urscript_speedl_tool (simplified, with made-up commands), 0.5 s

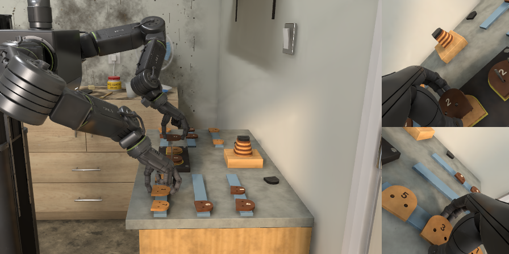R -69 407 855, 0 100 0, 100 0 -1, 45, tips 12 10 104, 20 67 105, 5 68 105, -8 34 55, -18 33 50. L -48 354 1149, 0 100 4, -100 0 -5, 44, tips 13 -9 105, 20 -66 105, 5 -66 106, -8 -35 47, -18 -35 43. Base. Camera 423, 0 27 96, 100 -2 0

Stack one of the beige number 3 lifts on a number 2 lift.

right: speedl(in_tool([0.000, 0.000, 0.000, 0.00, 0.00, 0.00]), a=5)
right: rq_move(166)
right: set_thumb([0.002, 0.021, -0.002])
right: set_index([-0.001, -0.008, -0.002])
right: set_middle([0.000, -0.006, -0.001])
right: set_ring([0.000, 0.000, -0.005])
right: set_little([0.001, -0.001, -0.004])
left: speedl(in_tool([0.003, 0.000, 0.055, 0.00, 0.00, 0.00]), a=5)
left: rq_move(163)
left: set_thumb([0.000, 0.000, 0.000])
left: set_index([0.000, 0.000, 0.000])
left: set_middle([0.000, 0.000, 0.000])
left: set_ring([0.000, 0.000, 0.000])
left: set_little([0.000, 0.000, 0.000])
set_base([0.000, 0.000, 0.000])
